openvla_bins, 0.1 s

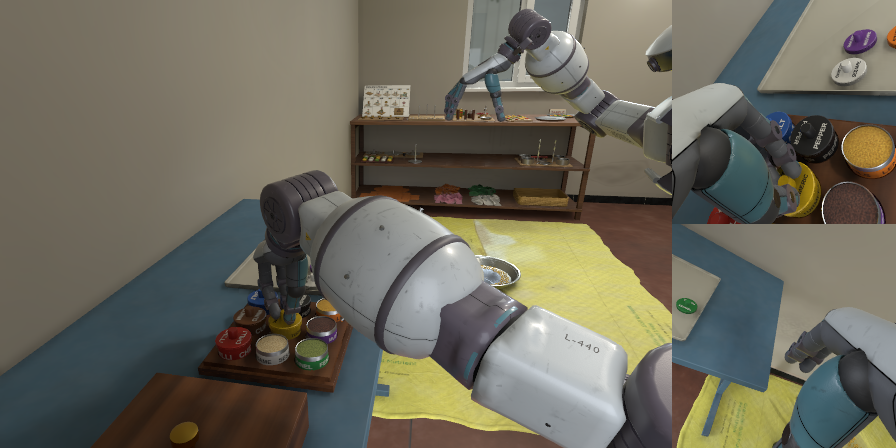R 400 -314 1240, 2 94 35, -91 -13 39, 119, tips 21 -14 152, 30 130 154, 6 130 155. L -88 147 746, 2 94 35, 56 28 -78, 6, tips 21 -43 153, 34 -69 155, 9 -70 154. Base. Camera 1265, -2 -94 -35

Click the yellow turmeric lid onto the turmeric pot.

128 128 128 128 128 128 255 128 128 128 128 128 128 128 128 128 128 128 128 128 128 128 17 128 128 128 128 127 128 128 127 128 128 128 128
